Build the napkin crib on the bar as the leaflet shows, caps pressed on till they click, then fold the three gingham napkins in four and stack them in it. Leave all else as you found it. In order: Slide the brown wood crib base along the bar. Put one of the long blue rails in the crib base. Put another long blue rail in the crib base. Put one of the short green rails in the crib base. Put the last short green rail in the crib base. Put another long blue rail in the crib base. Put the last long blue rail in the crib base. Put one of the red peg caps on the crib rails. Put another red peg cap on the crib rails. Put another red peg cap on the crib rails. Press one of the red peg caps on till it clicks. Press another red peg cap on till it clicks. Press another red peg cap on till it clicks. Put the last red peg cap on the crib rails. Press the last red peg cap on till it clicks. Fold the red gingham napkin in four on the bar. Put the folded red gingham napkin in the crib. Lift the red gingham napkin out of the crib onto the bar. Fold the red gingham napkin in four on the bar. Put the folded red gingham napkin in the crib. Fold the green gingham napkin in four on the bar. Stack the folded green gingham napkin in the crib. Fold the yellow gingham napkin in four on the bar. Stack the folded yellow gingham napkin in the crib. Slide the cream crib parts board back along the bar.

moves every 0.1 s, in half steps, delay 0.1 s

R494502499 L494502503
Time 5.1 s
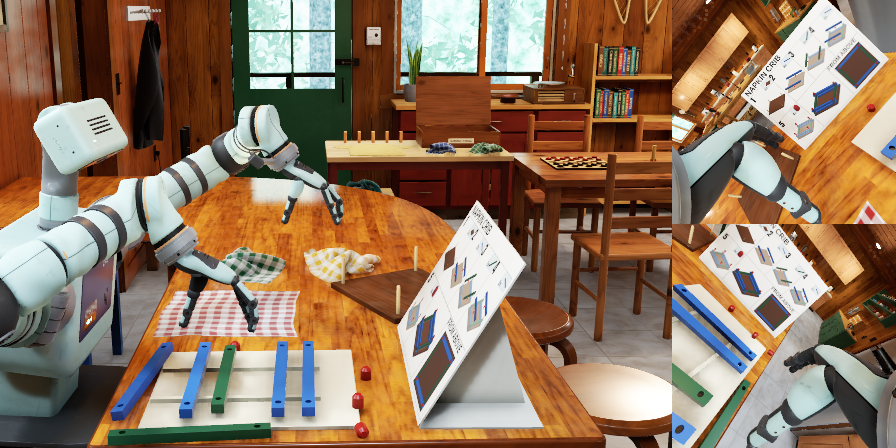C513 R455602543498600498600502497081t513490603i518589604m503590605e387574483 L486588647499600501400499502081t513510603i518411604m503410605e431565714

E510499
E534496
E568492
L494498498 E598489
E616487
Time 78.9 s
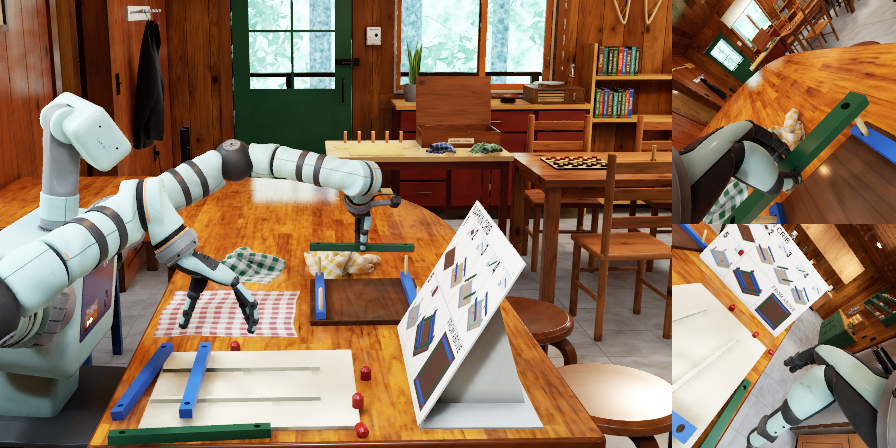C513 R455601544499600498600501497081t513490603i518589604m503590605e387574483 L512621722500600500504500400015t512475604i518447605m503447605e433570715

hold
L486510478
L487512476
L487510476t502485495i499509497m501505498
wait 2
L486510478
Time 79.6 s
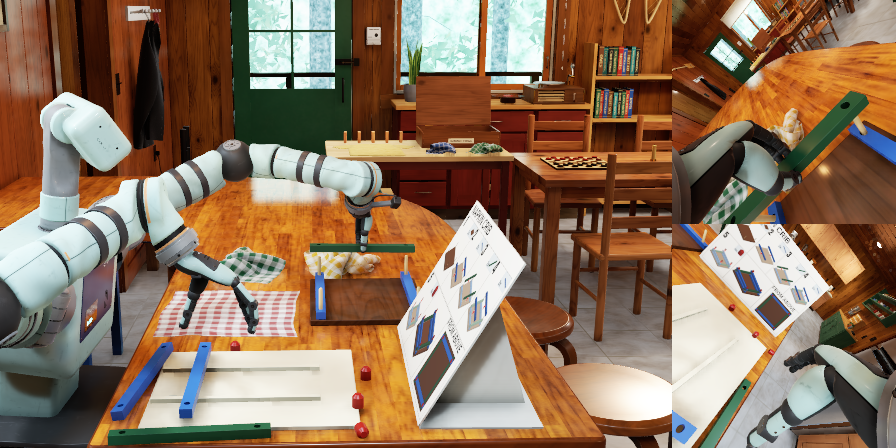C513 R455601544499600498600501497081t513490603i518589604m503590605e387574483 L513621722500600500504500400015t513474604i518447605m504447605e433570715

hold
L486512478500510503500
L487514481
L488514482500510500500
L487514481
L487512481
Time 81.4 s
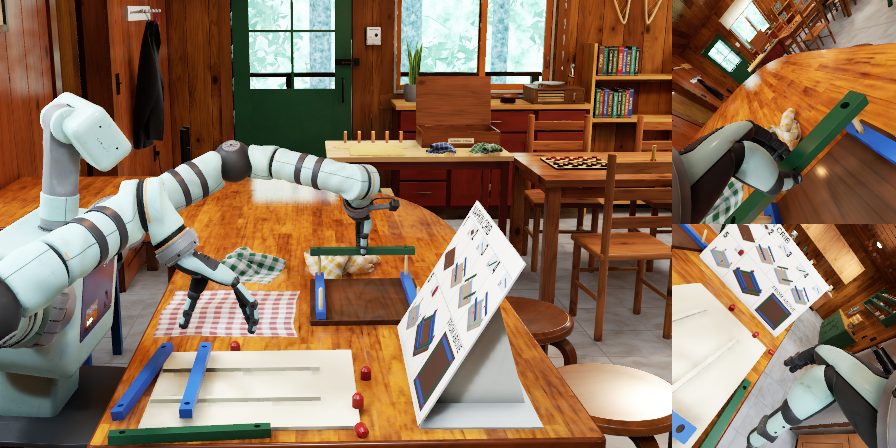C513 R455601544499600498600501497081t513490603i518589604m503590605e387574483 L513623722502600500503500400015t513474604i518447605m504447605e432570716

L488514482
L488516482
L487516481500508503500
L487516481
L487518481
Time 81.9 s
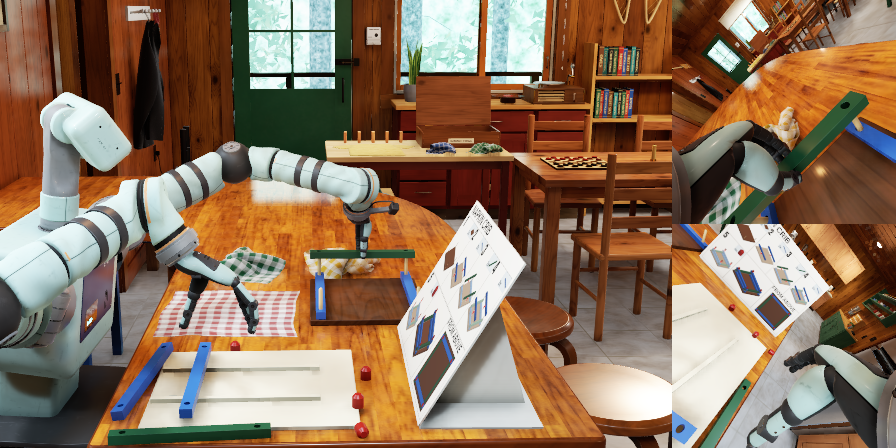C513 R455601544498600498600501497081t513490603i518589604m503590605e387574483 L513625722502600500502500400015t513474604i518447605m504447605e432571717

L487518481
L487518481t503485496m500505499
L488518482
L487518483
L486518482
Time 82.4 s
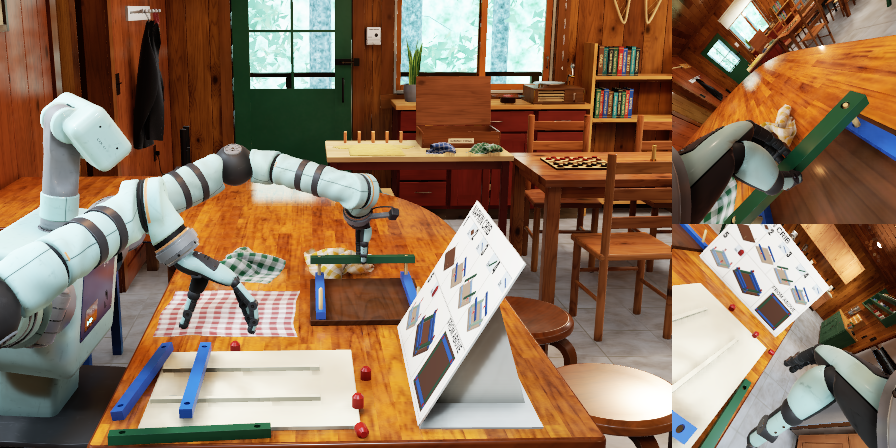C513 R455601544499600498600501497081t513490603i518589604m503590605e387574483 L513628722502600500502500400015t513474605i518447605m504447606e433572717

L487518481
L487520481
L487520481
L487518481
L486518482
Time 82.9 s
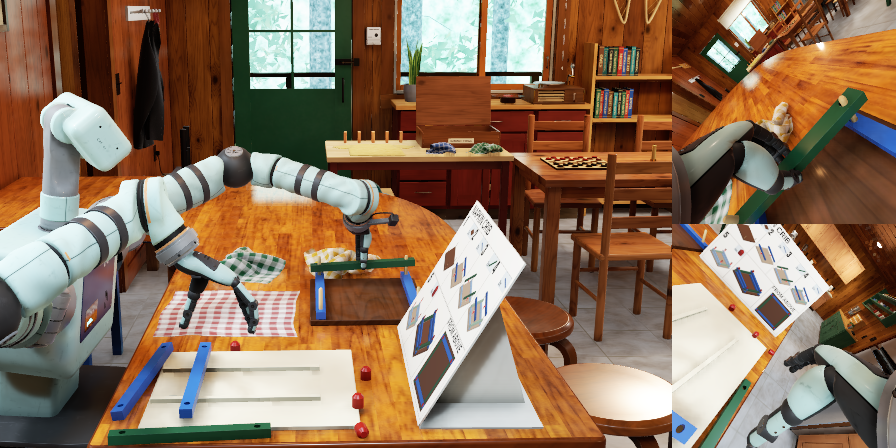C513 R455601544498600498600501497081t513490603i518589604m503590605e387574483 L513632722502600500502500400015t514474605i518447605m504446606e433574717

L486518482
L487516481
L487518481
L488516482
L488512482
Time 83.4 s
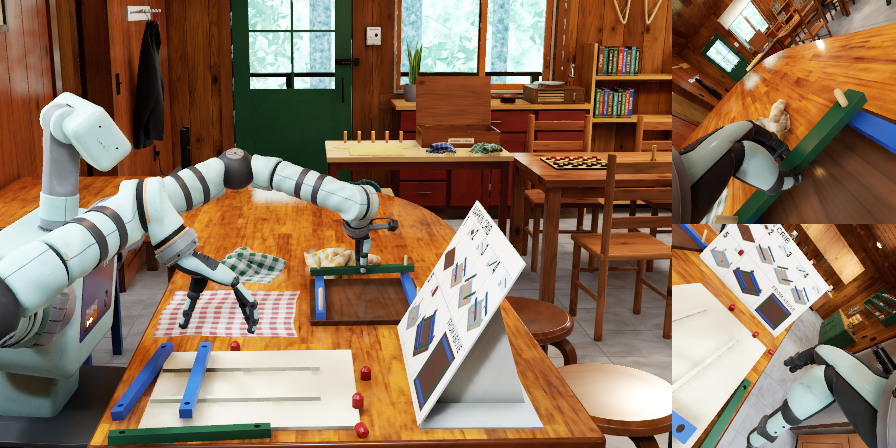C513 R455601544499600498600501497081t513490603i518589604m503590605e387574483 L512635722502600500502500400015t514474605i518447605m504446606e433575717

hold
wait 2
Lt501493498i500505499m500503499
Lt500499500i500501500m500501500
Lt500501500i500499500m500499500
Lt500501500i500498500m500498500
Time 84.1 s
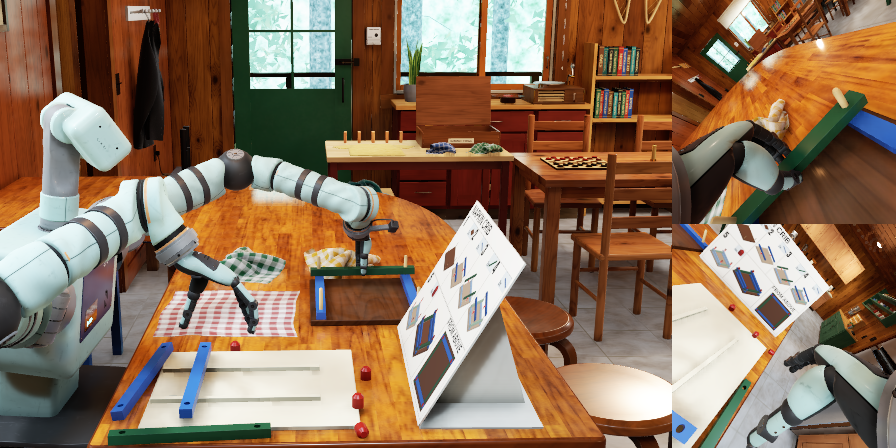C513 R455601544499600498600501497081t513490603i518589604m503590605e387574483 L513635722502600500502500400016t513475605i518446605m504446606e433575717

Lt500502500i500498500m500497500
Lt500502500i500497500m500497500
Lt500506500i500495500m500495500
Lt500505500i500497500
Lm500497499
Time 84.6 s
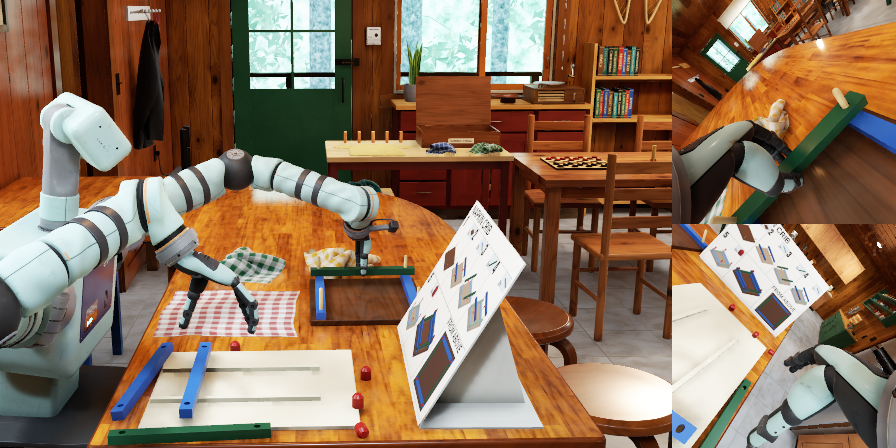C513 R455601544499600498600501497081t513490603i518589604m503590605e387574483 L513635722502600500502500400024t513479605i518442606m504442606e433575717

Lt500501500m500499499
Li499499500
hold
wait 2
R495496494 L486486482
R493494490 L487462481499508504500
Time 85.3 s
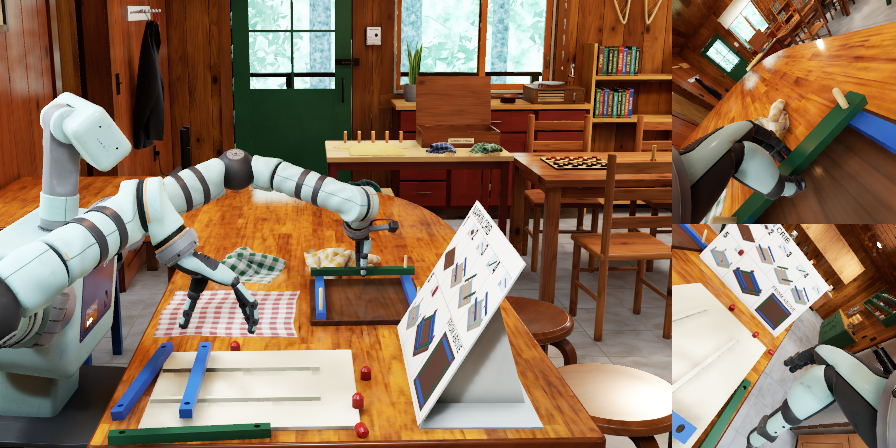C513 R455601544499600498600501497081t513490603i518589604m503590605e387574483 L513634722502600500502500400030t513482605i517440606m504439605e433575717

R490494486501502498500 L488440479501510506500
R490494483 L486430475501512506500
R491492481 L481442464501518506500
R491492481 L478462452502528504500
R491494481501502498500 L474482444502532501500
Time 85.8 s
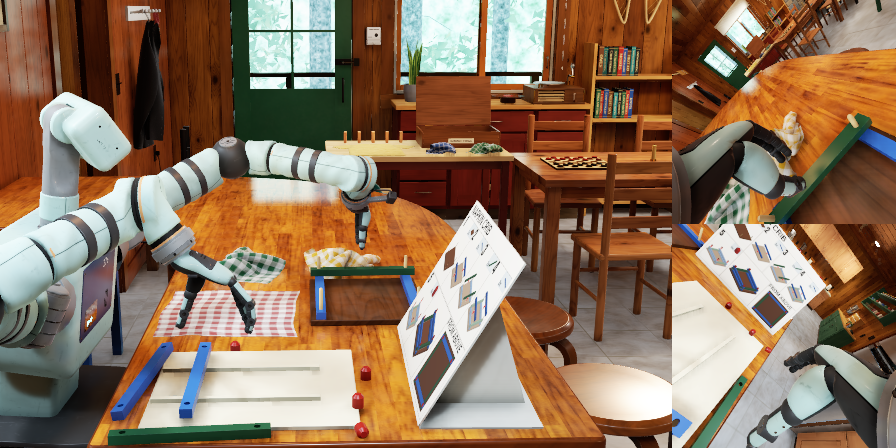C513 R454600540499600498600501496081t513490603i518589604m503590605e382573483 L512617719500600500495500400030t513482605i517440606m504439605e431568717

R491494481 L474494444502534501500
R491492481 L475498445500534503500
R490492480501502498500 L476498448499532502500
R491496479 L476496448500530500500
R490496480 L476498448500530500500
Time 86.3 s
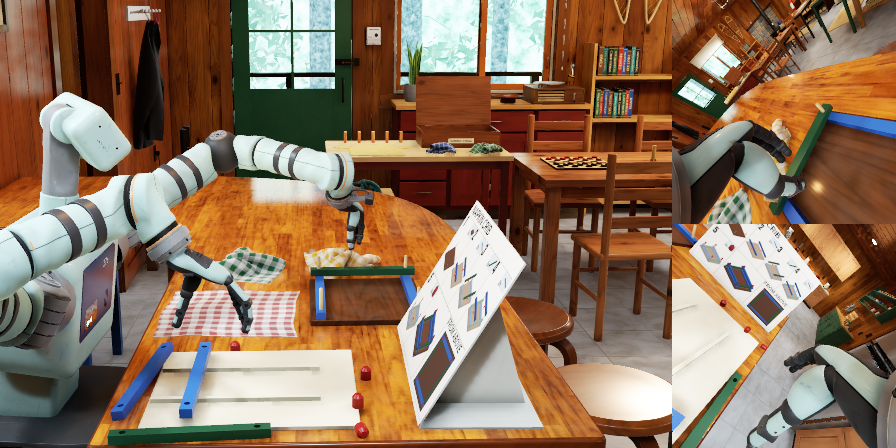C513 R454598537499600499600501494081t513490603i518589604m503590605e376570483 L507615706501600500467500406030t513482605i517440606m504439605e426566720

R490494480 L476496451499530502500
R490494480500502500500 L478496452499530502500
R490496480 L479496450497530500500
R490496480 L479496450497530500500
R488496479 L478496452500530500500
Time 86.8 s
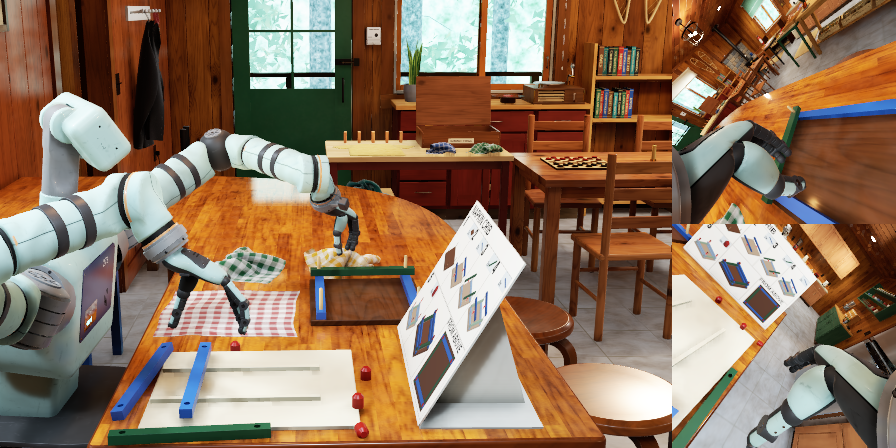C513 R453597533499600499600501493081t513490603i518589604m503590605e370568484 L502614692500600500441500419030t513482605i517440606m504439605e423565722

R488496479501502498500 L478496452500530500500
R488496479 L478496452500530500500
R490494480 L478496452499530502500
R490494480498500499500 L478496452499530502500
R490496480 L477498449497530500500
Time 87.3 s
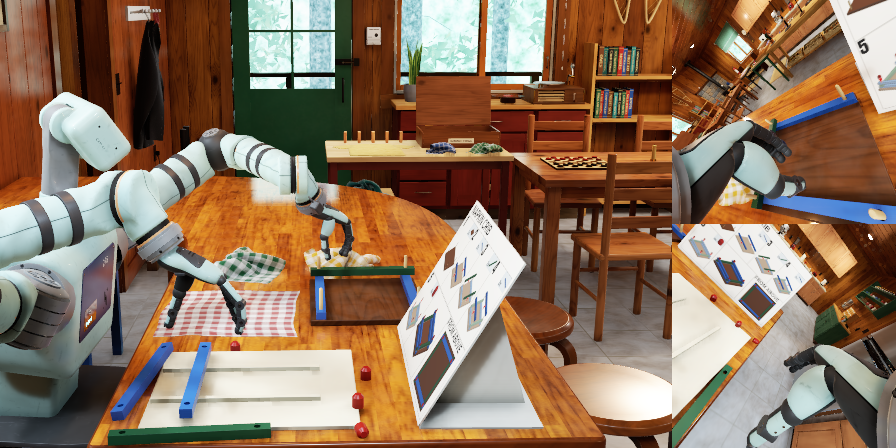C513 R452595529499600499600501491081t513490603i518589604m503590605e365566486 L497613678500600500420500440030t513482605i517440606m504439605e423565723

R490498480 L475498445498532499500
R487498481500502500500 L475500443500532500500
R487496481 L474500437499530502500
R488496482 L474500433499530502500
R490496480498500499500 L474502433500530500500
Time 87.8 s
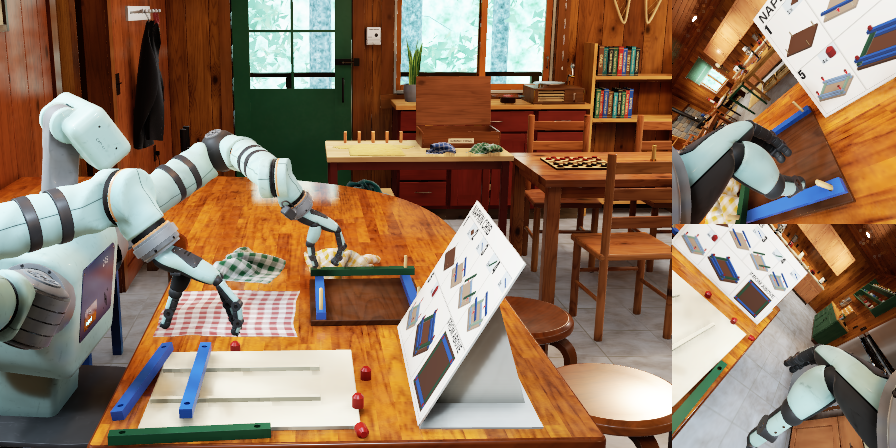C513 R452594525499600499599501490081t513490603i518589604m503590605e360565487 L491613662500600500406500466030t513482605i517440606m504439605e425565721

R490496480 L473502431498530499500
R488496482 L472500433497530500500
R487496483500502500500 L472502433499532502500
R487496483 L473502434500532500500
R490496483 L473502434497530500500
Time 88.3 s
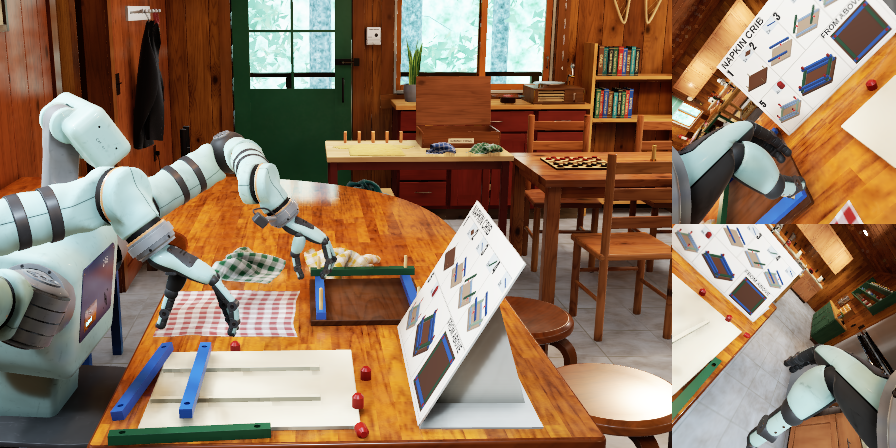C513 R451593521499600500599501488081t513490603i518589604m503590605e357564488 L485614644500600500400500495030t513482605i517440606m504439605e430565715

R490496483498500499500 L473502434497530500500
R488496482 L473502434500530500500
R487496483 L472502433500530500500
R489496485497502500500 L472500433499530502500
R490496483 L472500433497530500500
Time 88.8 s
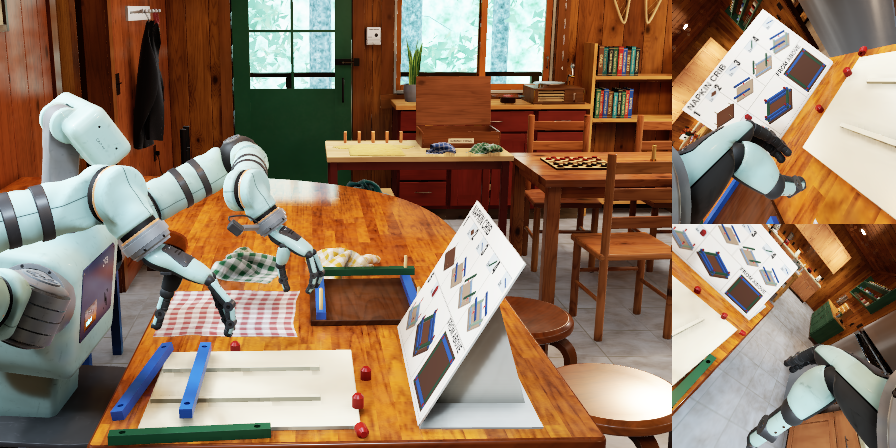C513 R450591517500600500599500487081t513490603i518589604m503590605e354564490 L479615625500600501403500524030t513482605i517440606m504439605e437566706

R490496483 L473502434497530500500
R489496485500500500500 L473502434500532500500
R489496485 L473502434500532500500
R489496485498500499500 L473502434497530500500
R490496486 L471502435497530500500
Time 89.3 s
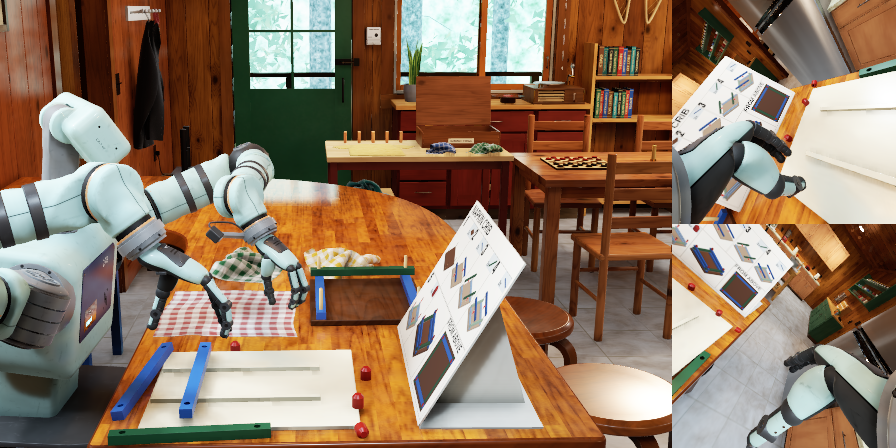C513 R450590513500600500599500486081t513490603i518589604m503590605e352563490 L473615607500600501414500551030t513482605i517440606m504439605e444568695

R490496486497502500500 L471502435500530500500
R490494486 L471502435500530500500
R489494485500500500500 L469504433497530500500
R489496485500500500500 L466506431497532500500
R489496487 L462508429498532499500
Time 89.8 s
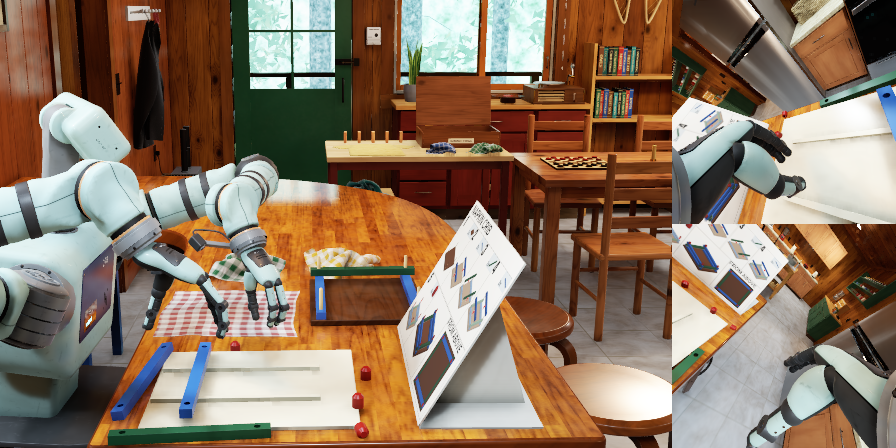C513 R449589509500600500599500484081t513490603i518589604m503590605e350563491 L467616588499600500432499574030t513482605i517440606m504439605e449572682

R489496487498502499500 L460512429498530499500
R490496486 L460512429499530502500
R490494486 L460512429499530502500
R490494486 L458512428498530499500
R490494486497502500500 L458512428498530499500
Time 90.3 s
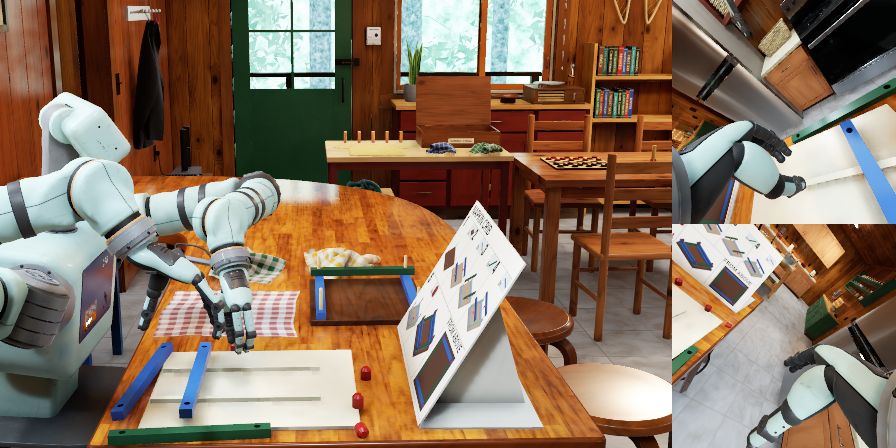C513 R449587506500600500598500483081t513490603i518589604m503590605e349563492 L457619568499600501457499590030t513482605i517440606m504439605e451577664

R490496486 L460512429498530499500
R490496486 L460514429498530499500
R489494487500500500500 L460516429499530502500
R489494487 L462524436499528502500
R491496489498502499500 L474538454498518499500
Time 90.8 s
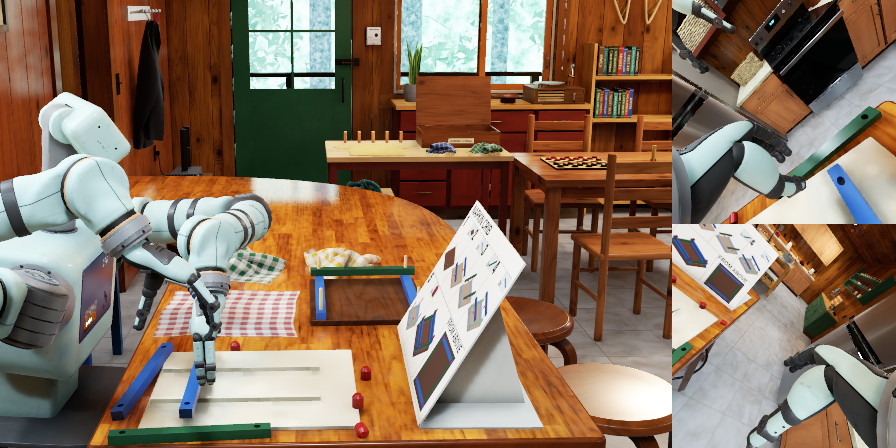C513 R448586502500600500598500481081t513490603i518589604m503590605e348563492 L448623547499600501485499599030t513482605i517440606m504439605e448584645

R493496490 L484548474498508499500
R492496494 L493542490
R492498497 L495530497
L494516501
hold
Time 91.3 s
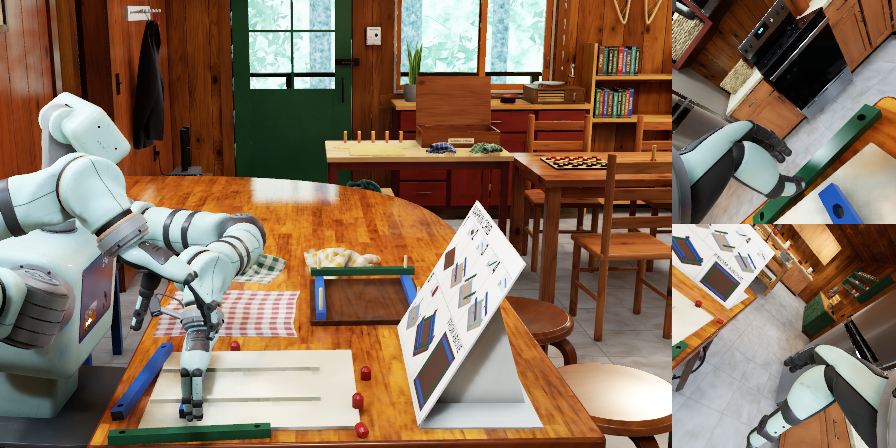C513 R448585500500600500598500480081t513490603i518589604m503590605e347563492 L445633541499600500491500600030t513482605i517440606m504439605e446592638

hold
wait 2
L495500504t500496499i500502500
L495504504t500491498i500505499m500502499
L496508502t500497500i500502500m500501500
L494510501t500494499i500504499m500502500
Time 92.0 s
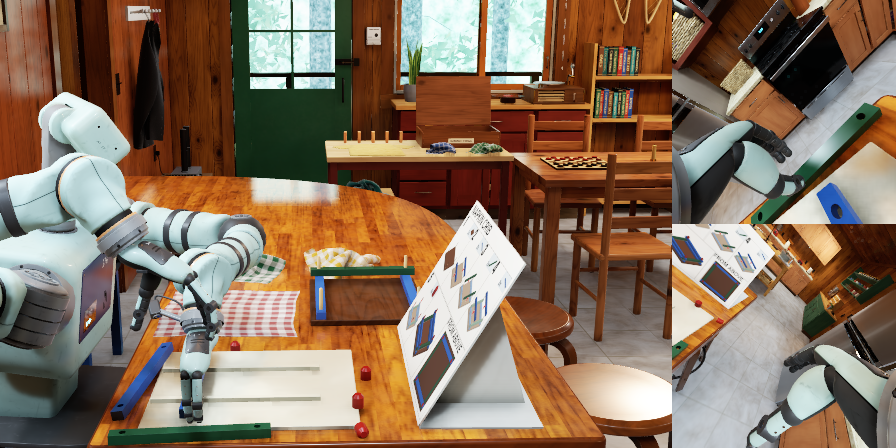C513 R448585500500600500598500480081t513490603i518589604m503590605e347563492 L445634541499600500491500600025t513479604i517441605m504440605e446593638

L493512503t499503500i500499500
L495512504
L495510504
L495510504
L493510503
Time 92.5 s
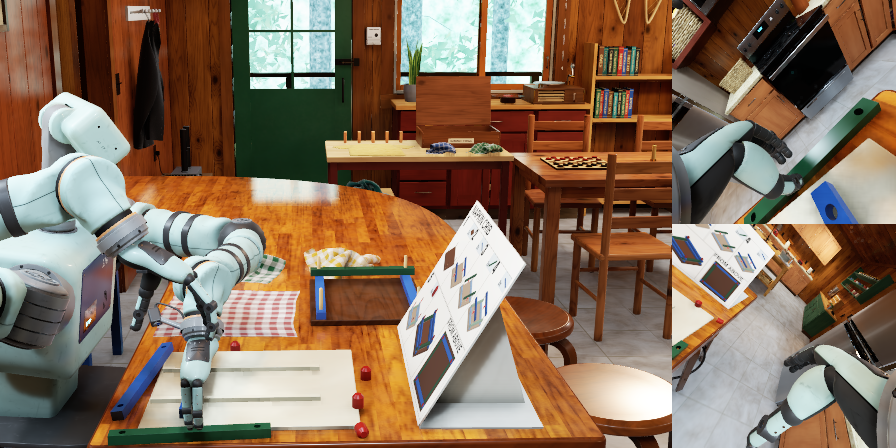C513 R448585500500600500598500480081t513490603i518589604m503590605e347563492 L445637541499600500491500600024t512479604i517442605m504442605e446595637

L493510503
L495512504
L495512504
L493510503
L493508503
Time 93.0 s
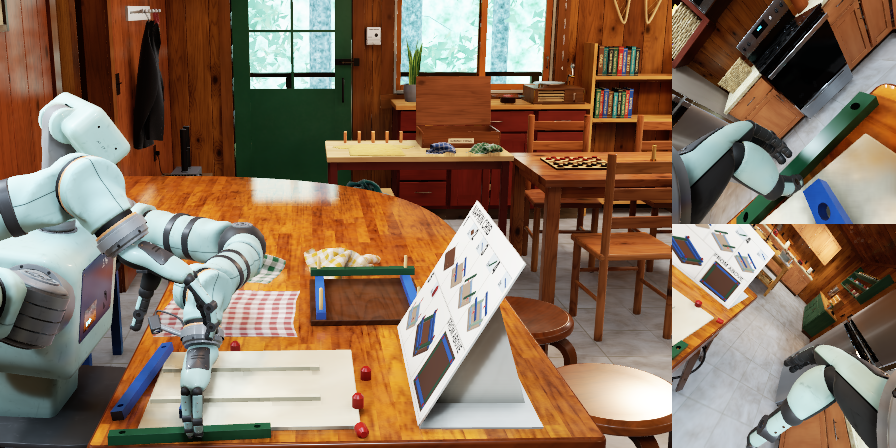C513 R448585500500600500598500480081t513490603i518589604m503590605e347563492 L445640541499600500491500600025t512479604i517442605m504442605e446597637

L495506504
L495504504
Lt500500501
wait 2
R494500501 L495502504t501501501
hold
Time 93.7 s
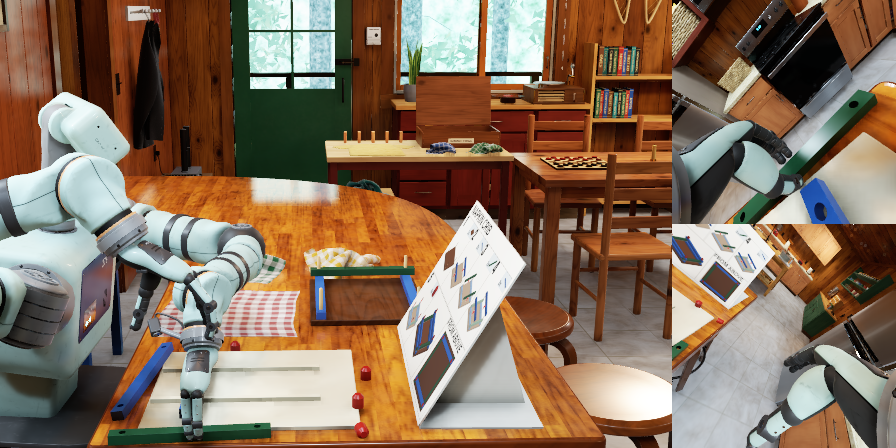C513 R448585500500600500598500480081t513490603i518589604m503590605e347563492 L445641541499600500491500600024t512478604i517442605m504442605e446597637

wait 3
Lt500502500
Lt500495500i500504500m500504500
hold
Lt500494500i500504500m500505500
Lt500493499i500504500m500505500
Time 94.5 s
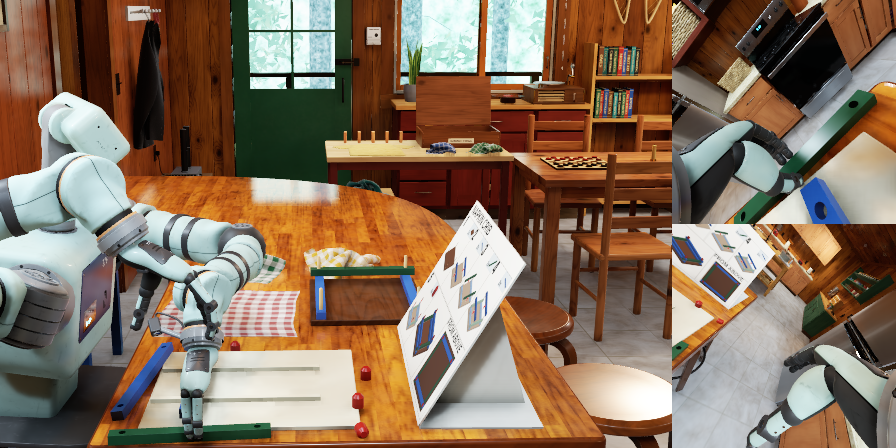C513 R448585500500600500598500480081t513490603i518589604m503590605e347563492 L445641541499600500491500600020t513477605i517445605m504444605e446597637

Lt500497499i500504500
Lt501492497i500502499m500501499
Lt501486496i500505498m500501499
Lt502480494i500507497m500503498
Lt501483495
